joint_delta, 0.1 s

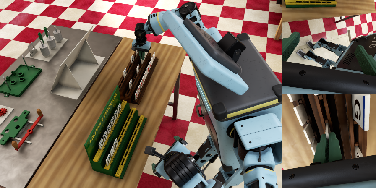R joints 73 98 -86 86 -83 64 -77, 273 -684 103, 0 -1 -100, 89 -45 0, 4. L joints 94 76 -51 129 -50 75 -170, 320 211 414, 3 -70 -71, -74 -49 46, 110. Torso joints 489. Base. Camera 448 701 1253, -7 -68 -73, -99 16 -4

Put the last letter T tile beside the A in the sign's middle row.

R502505507505499509501496 L500501500500500500500500 B500500500
